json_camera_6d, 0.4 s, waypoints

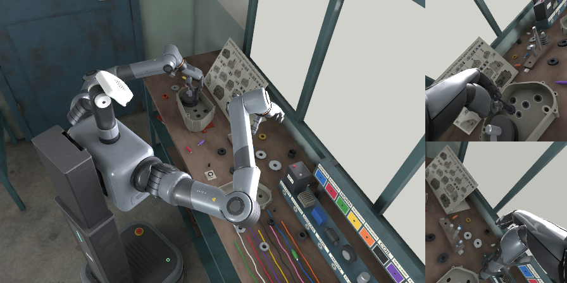R 191 -67 1346, -5 66 75, 68 -53 51, 96, tips 17 -13 122, 29 106 124, 6 107 125, -18 107 121. L -82 -250 1723, 1 66 75, -100 5 -4, 5, tips 17 -36 123, 25 -58 125, 6 -56 124, -14 -42 56. Base. Camera 1303, 5 -66 -75
{"right": {"position": [0.191, -0.067, 1.346], "rotation": [-0.736, -0.530, 0.422, 0.675, -0.529, 0.514], "gripper": 0.096, "thumb": [0.017, -0.013, 0.122], "index": [0.029, 0.106, 0.124], "middle": [0.006, 0.107, 0.125], "ring": [-0.018, 0.107, 0.121]}, "left": {"position": [-0.082, -0.250, 1.723], "rotation": [0.064, 0.745, -0.664, -0.998, 0.053, -0.038], "gripper": 0.005, "thumb": [0.017, -0.036, 0.123], "index": [0.025, -0.058, 0.125], "middle": [0.006, -0.056, 0.124], "ring": [-0.014, -0.042, 0.056]}, "base": [0.000, 0.000, 0.000]}

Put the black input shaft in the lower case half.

{"right": {"position": [0.190, -0.067, 1.346], "rotation": [-0.736, -0.529, 0.422, 0.675, -0.529, 0.514], "gripper": 0.096, "thumb": [0.017, -0.013, 0.122], "index": [0.029, 0.106, 0.124], "middle": [0.006, 0.107, 0.125], "ring": [-0.018, 0.107, 0.121]}, "left": {"position": [-0.084, -0.232, 1.743], "rotation": [0.065, 0.745, -0.664, -0.998, 0.059, -0.032], "gripper": 0.000, "thumb": [0.019, -0.052, 0.117], "index": [0.024, -0.050, 0.122], "middle": [0.006, -0.048, 0.120], "ring": [-0.013, -0.042, 0.057]}, "base": [0.000, 0.000, 0.000]}
